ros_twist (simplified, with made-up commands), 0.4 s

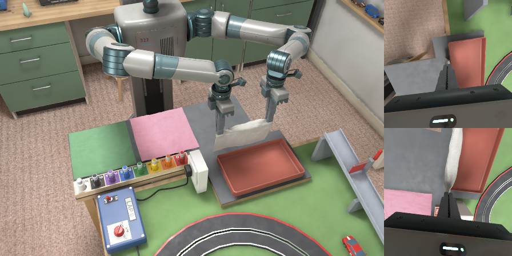R 611 107 158, 11 0 -99, 99 -1 11, 2. L 613 320 156, 11 0 -99, 99 0 11, 2. Camera 1376 -290 1130, -62 23 -75, 33 94 1

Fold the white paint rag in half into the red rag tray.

right_twist: {linear: {x: -0.014, y: 0.001, z: -0.021}, angular: {x: 0.00, y: 0.00, z: 0.00}}
right_gripper: {position: 0.001}
left_twist: {linear: {x: -0.014, y: 0.000, z: -0.022}, angular: {x: 0.00, y: 0.00, z: 0.00}}
left_gripper: {position: 0.001}
